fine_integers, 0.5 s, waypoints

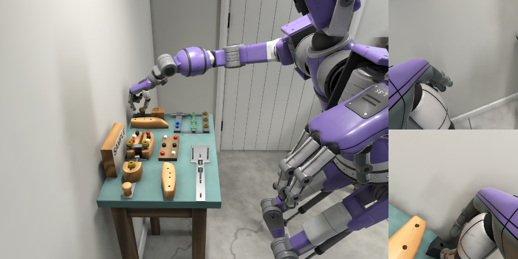R 684 -301 58, 12 1 -99, 99 2 12, 11, tips 16 27 124, 16 64 125, 6 44 74, -10 40 66. L 269 441 332, 0 0 -100, -98 -18 0, 96, tips 15 12 123, 21 -106 124, 4 -106 125, -13 -107 122. Base. Camera 438 709 573, 1 -85 -52, -100 -1 0
68374,-30102,5798,21357,21829,1408,1142,1573,2747,12372,1596,6407,12464,601,4372,7360,-1014,4020,6585,26939,44097,33193,24077,-20143,-67,9600,1505,1202,12308,2108,-10567,12423,399,-10620,12530,-1252,-10691,12154,0,0,0

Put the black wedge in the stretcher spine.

68858,-30087,5363,21264,21749,1549,1492,1532,2565,12453,1544,6761,12551,593,4391,7417,-1018,4019,6640,26927,44081,33200,24074,-20140,-62,9600,1505,1202,12308,2108,-10567,12423,399,-10620,12530,-1252,-10691,12154,-21,-22,1
